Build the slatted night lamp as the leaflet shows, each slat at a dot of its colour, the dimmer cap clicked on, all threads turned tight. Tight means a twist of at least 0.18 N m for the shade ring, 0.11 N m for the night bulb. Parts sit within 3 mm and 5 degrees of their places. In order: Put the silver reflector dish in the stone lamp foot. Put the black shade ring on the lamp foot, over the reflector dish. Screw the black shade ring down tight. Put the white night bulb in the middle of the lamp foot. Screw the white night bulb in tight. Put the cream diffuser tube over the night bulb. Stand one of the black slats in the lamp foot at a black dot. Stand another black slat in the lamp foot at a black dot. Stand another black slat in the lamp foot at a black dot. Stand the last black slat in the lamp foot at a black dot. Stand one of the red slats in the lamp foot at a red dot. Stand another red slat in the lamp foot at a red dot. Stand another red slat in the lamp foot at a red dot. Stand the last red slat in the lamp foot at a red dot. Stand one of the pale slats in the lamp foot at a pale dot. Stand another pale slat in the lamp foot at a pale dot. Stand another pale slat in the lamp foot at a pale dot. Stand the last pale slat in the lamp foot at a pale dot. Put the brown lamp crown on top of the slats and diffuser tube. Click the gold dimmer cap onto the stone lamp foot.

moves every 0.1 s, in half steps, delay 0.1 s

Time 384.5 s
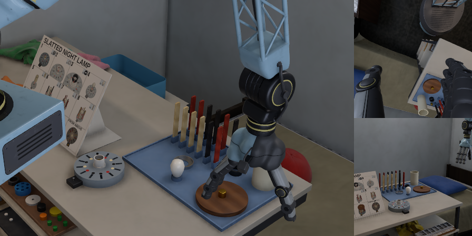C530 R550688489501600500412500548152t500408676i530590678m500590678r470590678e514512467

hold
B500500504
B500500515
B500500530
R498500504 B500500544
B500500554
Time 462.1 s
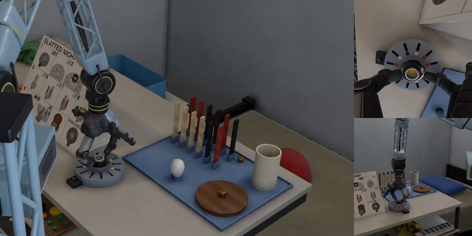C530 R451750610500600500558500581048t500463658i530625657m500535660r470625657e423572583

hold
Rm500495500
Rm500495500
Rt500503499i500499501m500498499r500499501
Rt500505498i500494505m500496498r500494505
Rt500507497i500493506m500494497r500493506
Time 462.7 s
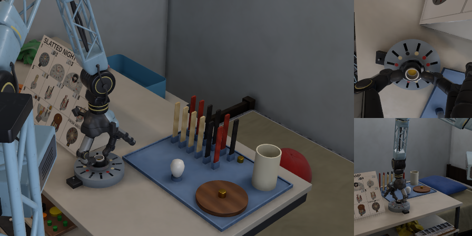C530 R451750610500600500558500581039t500466659i530624657m500528660r470625657e423572583

Ri500492506r500493506
Rt500508497i500492506m500493497r500492506
R502500500500522500500i500492506r500492506
R502500500500564500500i500492505r500492506
R502500500500594500500i500492505r500492505
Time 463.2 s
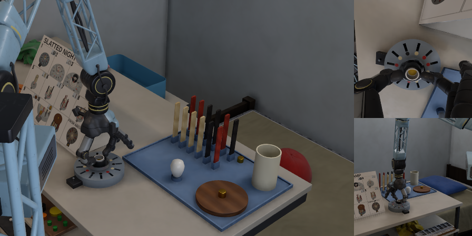C530 R451750609500600500563500578038t500467658i530614665m500528660r470614666e423572583

R502500500500604500500i500492505r500492505e436518511
R502500500498604498500i500492505
R502502500498600498500i500492505r500493504
R502502500500596498500i500491504
R502502498500594498500
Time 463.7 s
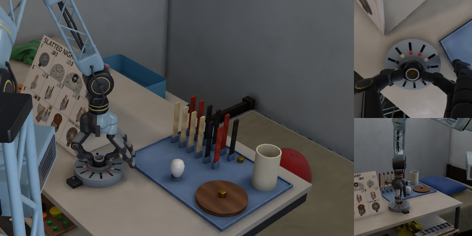C530 R451750609500600500600500498038t500467659i530602673m500528660r470604672e408577585

R502502498500592498500i500495502r500497501
R502502498500590500500
R502500498500588500500r500497501
R502500498500588500500r500496501e457522503
R500502498498588498500
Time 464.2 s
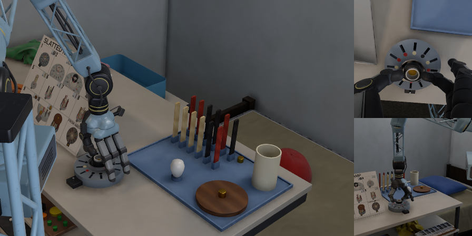C530 R451750609500600500565501424038t500467658i530595676m500528660r470598675e398581586

R500502498498576498500
R500500498500544500500
hold
hold
Rm500491497
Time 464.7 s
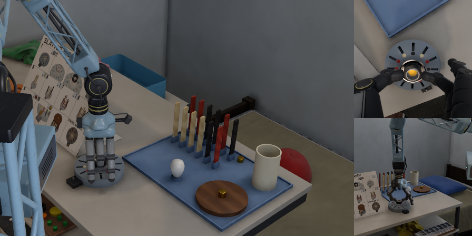C530 R451750609500600500518500402038t500468658i530595676m500529660r470594676e392584587

Rt500510496i500503499m500486494r500503499
R500502498t500514494m500481491
Ri500501500r500501500
Ri500499501m500480491
R500502498500508500500i500498501r500498501
R500502498498518500500
R500502498498524500500
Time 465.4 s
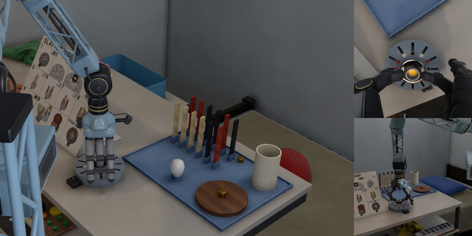C530 R451750609500600500515501401038t500468658i530596676m500529660r470596676e392584587

R500502498500528500500
R500502498500528500500
R500502498500528500500
R500502498498528500500
R500502498498528500500e484510500
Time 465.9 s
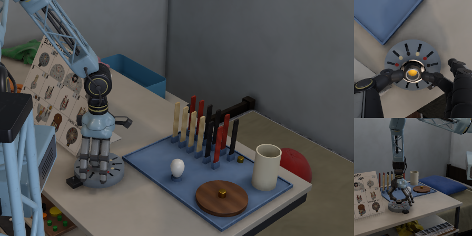C530 R451750609500600500490500400038t500468658i530595676m500529660r470595676e390585587

R500504498500526500500
R500502498500526500500
R500502498500528500500
R500502500500528500500
R498502500500528500500
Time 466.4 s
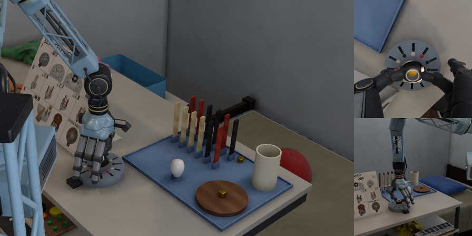C530 R451751609500600500464500407037t500468658i530595676m500528660r470595676e388587587

R500502500500528500500e486510501
R500502500500528500500
R500502500500528500500
R500500500500496500500
hold
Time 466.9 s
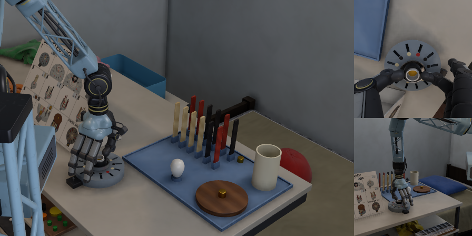C530 R451750608500600500447500415037t500468658i530595676m500528660r470595676e386588587

hold
hold
hold
R500500500500508500500
R500500500500516500500
R500500500500514500500
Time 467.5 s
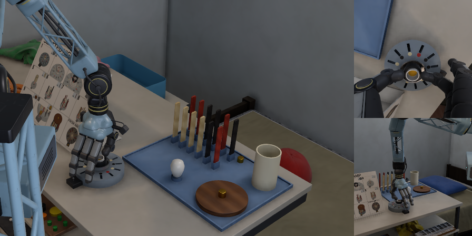C530 R451750609500600500450500413037t500468659i530595676m500528660r470595676e386588587

hold
hold
Rt500510495i500499500m500485494
Rt500504498i500499500m500495498
Rt500499500i500501500m500501500
Ri500501500
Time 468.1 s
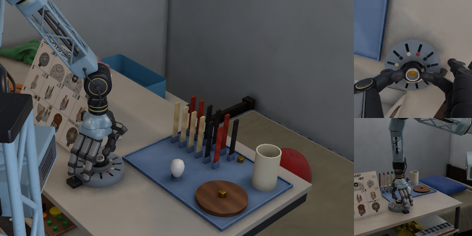C530 R451750609500600500446500416037t500468659i530594676m500528660r470595676e386588587

Rt500498500m500501500
Rt500498500m500502500
Rt500496500i500509495m500504500r500510495
Ri500517490m500505500r500518490
Ri500519489r500520488
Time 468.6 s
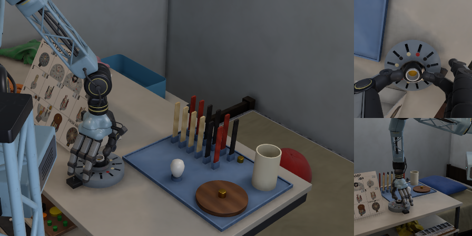C530 R451750609500600500445500417042t500466658i530599674m500531660r470599674e386588587

Ri500518488r500518488
R500498500i500514490r500513490
R500484500i500509492r500509493
R500466500i500506495e489478489
R500458500r500503498e485472486
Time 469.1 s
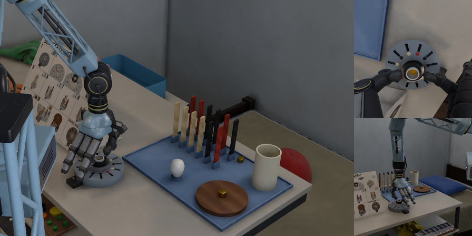C530 R451748609500600500445500417047t500464658i530622659m500534660r470623658e386587586

R500460500e487474487
R500476500
Rr500501499
hold
hold
Rt500498502m500502502
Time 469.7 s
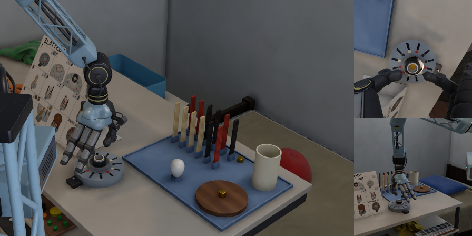C530 R451742608500600500445500417047t500464658i530625657m500534660r470623659e384582584

Rt500486512m500514512
Rt500468519m500535519
Rt500451516m500543516
Rt500458508m500537508
Rt500473500m500520501
Rt500487497m500513498
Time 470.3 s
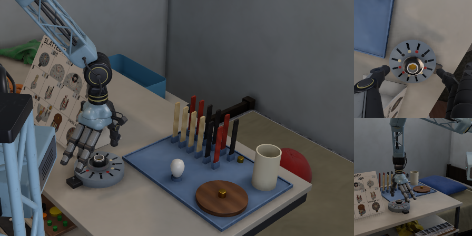C530 R451742608500600500445500417135t500420679i530625657m500578680r470623659e384582584

hold
hold
R506490499500498500500t500502500m500496500
R512482499500494500500t500506500m500492500
R520478498500490500500t500509500m500489500
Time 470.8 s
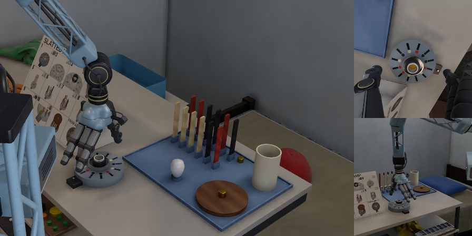C530 R451741608500600500445500416152t500408676i530625657m500589678r470623659e384581584

R528480497500488500500t500510500m500489500
R536482498500484500500t500510500m500489500
R545482497500476500500t500508500m500489500
R557482496500466500500t500507499m500489499
R565484495500456502500t500506499m500489500e554492506
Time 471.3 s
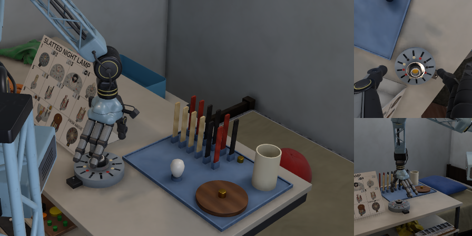C530 R459736608500600500458500409127t500422677i530625657m500572678r470623659e390577583

R571488494500450502500t500507499m500489500
R573490496500448500500t500508499m500489500
R573492496500444500500t500509500m500488500
R573492494500440500500t500509500m500488500
R575494494500440500500t500509500m500488500
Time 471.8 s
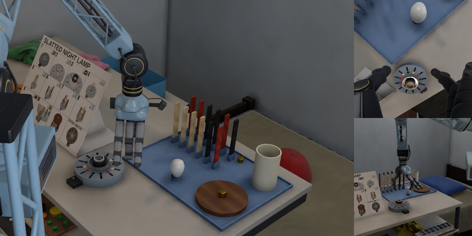C530 R478733607500600500503500400100t500432676i530625657m500555678r470623659e407575585

R575494494500442500500t500509500m500488500
R573496494500446500500t500509500m500495500e565500497
R569498495502448500500t500510500m500495500e563504497
R565502495502454500500t500510500m500496500e561506494
R563504495500460500500t500510500e559506494
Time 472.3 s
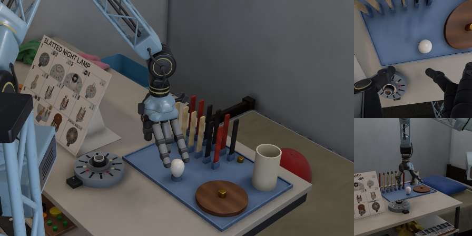C530 R497731605500600500554500416075t500444676i530625657m500542678r470623659e425575584

R553508494500470500500t500510500m500498500e549508495
R543512497500478500500t500502500m500495499r500501499
R530516497500486500500t500509499i500497502m500484497r500499501
R524518499500490498500t500502500i500500499m500501500r500502498
R516520498502494498500t500501500i500501499m500503501
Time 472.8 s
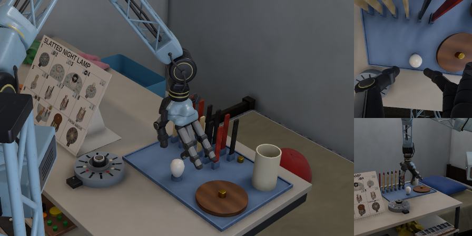C530 R511734604499600499574500433057t500454676i530624658m500535677r470622659e438578583

R508520501t500502500m500509501
R502512500r500503497
R500504498500500500500m500502500
hold
hold
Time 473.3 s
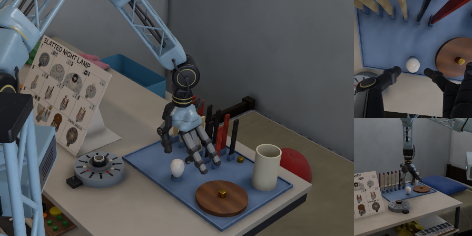C530 R513738604500600500576500435058t500458676i530625657m500539678r470622659e441581583

R500514500
R500526500
R500534500
R502534500500502500500
R500532500
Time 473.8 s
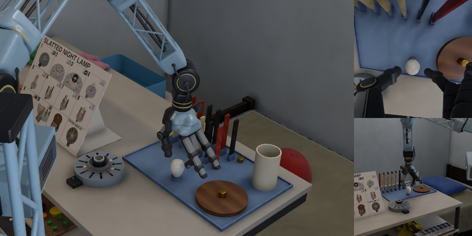C530 R513742604500600500576500435057t500458676i530625657m500539678r470622659e443584584

R500524500
R500512500
hold
hold
hold
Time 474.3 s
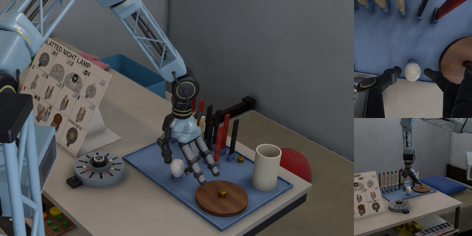C530 R513748604500600500575500434057t500458676i530625657m500539678r470622659e444588585

Rt500503500m500497500r500502498
Rt500507500m500493500
Rt500510500m500490500
Rt500507500m500494500r500503497
Rt500503499i500498502m500496499r500502498
Rt500505499i500495505m500491498r500499500
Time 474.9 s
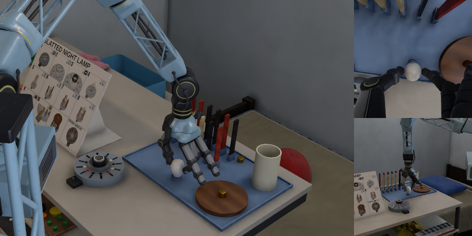C530 R513748604500600500575500434042t500466676i530625657m500532678r470621660e444588585

Rt500508498i500493506m500487496r500495504
Ri500492507r500493505
Rt500509498i500492506m500488497r500494504
Ri500492506r500496503
R500490500i500492506
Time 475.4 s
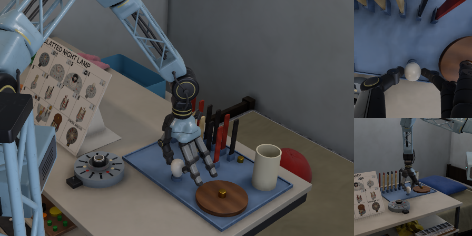C530 R513748604500600500575500434040t500467675i530615665m500529677r470608670e444588585

R500472500i500492505r500502499
R490456501500496500500
R474446501500486500500e467458492
R451448505500470500500i500495503e457448489
R427456508500452500500i500494503r500499500e458440483
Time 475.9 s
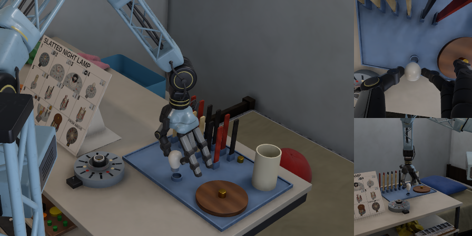C530 R510738604500600500580500440040t500467675i530606671m500530677r470608670e441581584

R413466507498434500500
R403474508498418502500
R398480509500406502500i500496502r500495503
R403484508500402502500i500496502r500493504
R405486508500404502500
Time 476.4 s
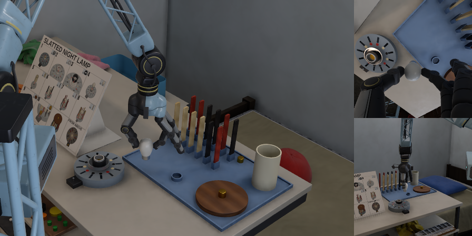C530 R485730606500600500600499507040t500467675i530599675m500530677r470605671e432565578

R403488508500404502500
R403490508500408500500i500498500r500497501
R407492508500418500500
R415498507498434502500i500499500r500497501
R429504506498454502500r500496501
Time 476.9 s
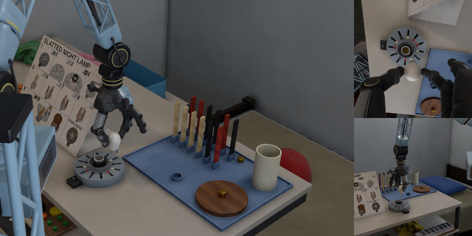C530 R460728608501600500562499578040t500467675i530594676m500530677r470598675e426555572

R451512505500472502500
R474522501500486502500
R490522499
R498512502500500500500
hold
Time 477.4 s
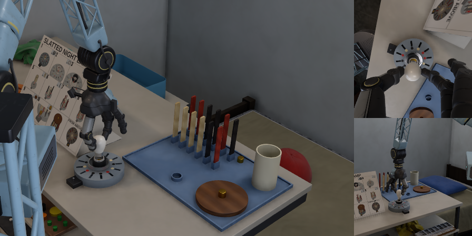C530 R451732609500600499546500589040t500467675i530595676m500530677r470595676e423556573

hold
hold
R500502500
R500506502
R500510502498500500500e491512509
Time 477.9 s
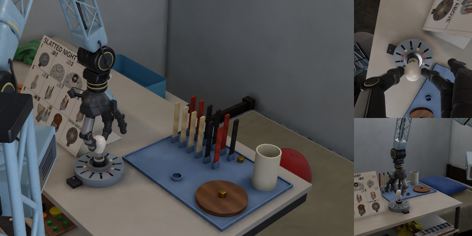C530 R450732609500600500546500589040t500467675i530595676m500530677r470595676e423557574

R502510502e493512507
R500510500e499508506
R500508498e504506504
R500508498e504506504
R500508500e504508502
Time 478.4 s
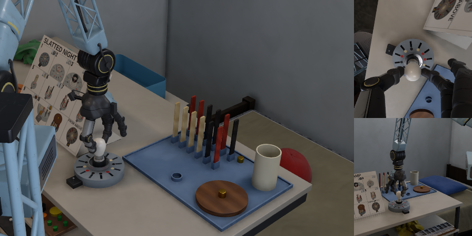C530 R451735609501600499546501589040t500467675i530595676m500530677r470595676e423559575

R500506500e502506502
Re500502502
hold
hold
hold
R500502500500546500500
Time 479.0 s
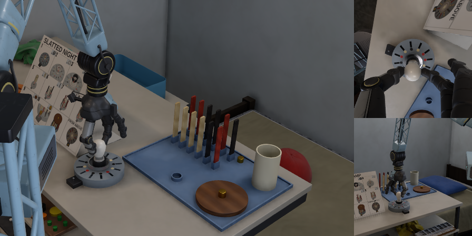C530 R450736609501600499546501589040t500467675i530595676m500529677r470595676e423560576

R500502500500592500500
R500502500500612500500
R500502500500614498500e440518512
R500502500500610498500
R500502502500608498500
